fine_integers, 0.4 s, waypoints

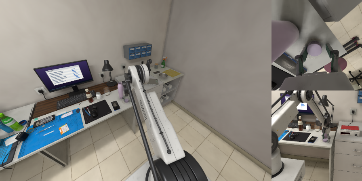R 801 -211 15, 0 0 -100, -55 -84 0, 64. Camera 53 152 800, 66 -44 -61, -55 -84 0
80055,-21095,1493,-30117,8929,12,6447

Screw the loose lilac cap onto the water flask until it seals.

80055,-21099,1502,-30116,8931,7,3957
